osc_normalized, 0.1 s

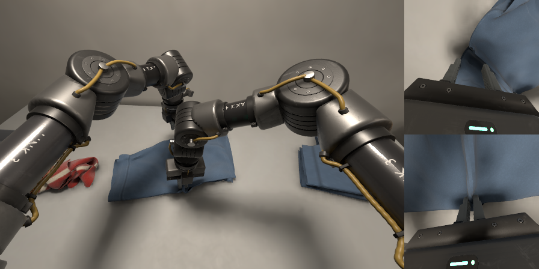R 495 103 25, 7 15 -99, 31 -94 -12, 9. L 702 154 76, 9 0 -100, -72 -69 -7, 50. Base. Head 5 42. Camera 133 8 577, 74 6 -67, 9 -100 0

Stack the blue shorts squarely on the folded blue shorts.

[0.000, 0.000, 0.000, 0.000, 0.000, 0.000, 0.90, 0.002, -0.002, -0.005, 0.010, 0.018, -0.115, 0.10, 0.000, 0.000, 0.000, 0.000, 0.000]
